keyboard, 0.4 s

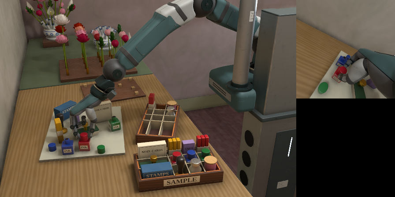R -226 573 916, 2 98 -22, -100 0 -7, 11, tips 15 28 124, 15 64 125, 7 45 63. Base. Camera 637, -1 44 90, 100 2 0

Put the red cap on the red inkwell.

> z10 thumb 0 -10 1 index -1 12 0 middle 0 -1 4
